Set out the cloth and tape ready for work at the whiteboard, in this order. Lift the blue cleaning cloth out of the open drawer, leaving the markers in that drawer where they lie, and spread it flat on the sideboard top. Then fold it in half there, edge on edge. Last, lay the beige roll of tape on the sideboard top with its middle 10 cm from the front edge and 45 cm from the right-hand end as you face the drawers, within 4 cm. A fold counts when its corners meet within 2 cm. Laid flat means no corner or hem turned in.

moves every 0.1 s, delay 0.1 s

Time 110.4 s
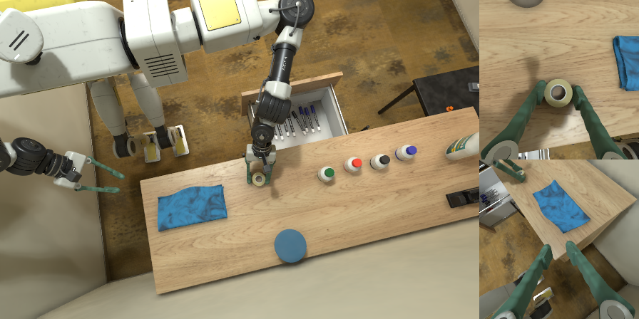C577 R396715280559579484474500404028e293641249 L512753287499585448400501504052e533666396

hold
hold
hold
L501500499
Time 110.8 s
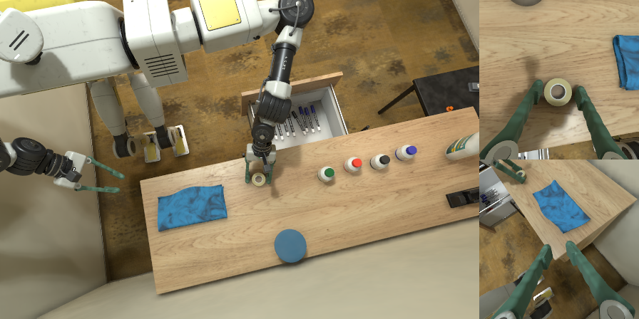C577 R396715280559579484474500404028e293641249 L511753287498585448400500504071e532666397

hold
hold
R500500500500500500520 L500494500
L500483501
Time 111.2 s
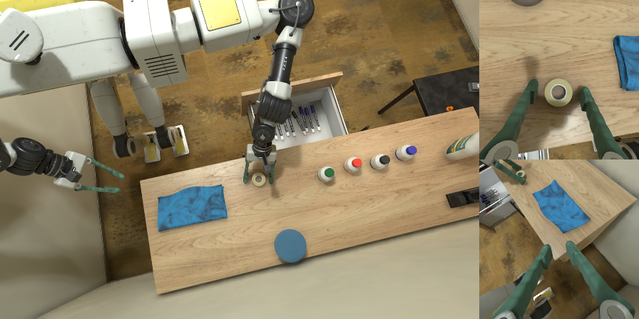C577 R396715280559579484474500404028e293641249 L512753287498585448400500504082e532666396

R500500500500500500540 L500472502500500500504
L501464502
R500500500500500500540 L503459502501500500519
R500500500500500500531 L506457502
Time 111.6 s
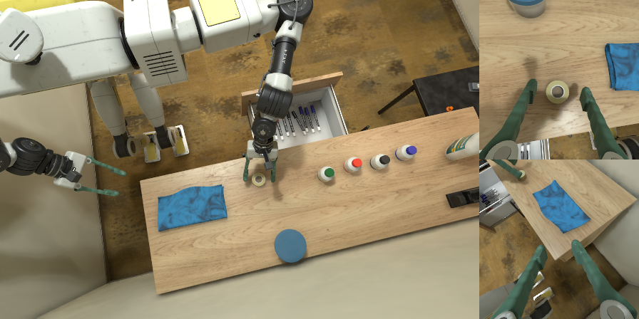C577 R396715280559579484474500404057e293641249 L512742288498585448400500504086e532666399

R500500500500500500535 L507458502501500500523
L508459503
R500500500500500500524 L507464502500500500515
L506472501
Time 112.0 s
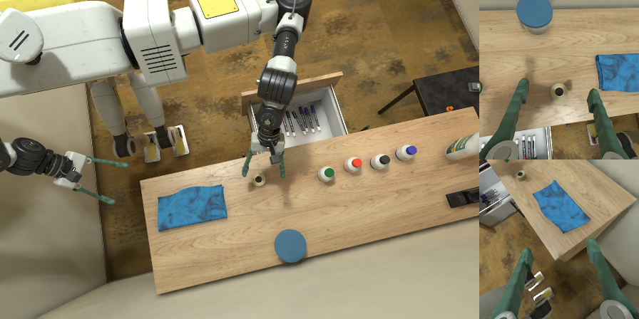C577 R396715280559579484474500404106e293641249 L515724289498585448400500504116e532665399

L504482500
L502492500
L500498500
hold
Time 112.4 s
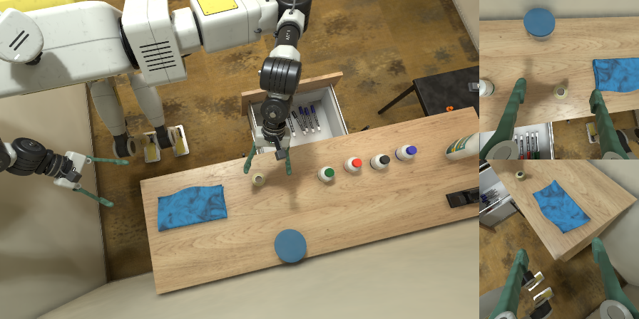C577 R396715280559579484474500404124e293641249 L516716289498585448400500504124e532665398

hold
hold
hold
hold
